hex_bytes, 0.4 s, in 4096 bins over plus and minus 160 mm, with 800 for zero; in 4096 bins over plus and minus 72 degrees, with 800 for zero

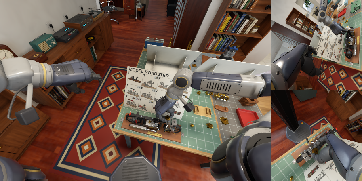R 169 521 231, 42 90 -10, -90 40 -17, 17, tips 15 30 124, 24 62 125, 6 63 125, -10 40 65, -21 39 59. L -162 299 254, 5 93 37, -86 23 -46, 38, tips 15 -11 124, 15 -83 125, 6 -44 74, -10 -40 66, -22 -39 59. Base. Head -5 52. Camera 710, 1 79 62, 100 -1 0

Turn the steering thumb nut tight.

7FB7FA8078037FF998FEA80C8587D67F87C37E97F67C87E28017FE7DE80F8077DF8008008008008008009AC800800800800800800800800800800800800800800800800800800800800
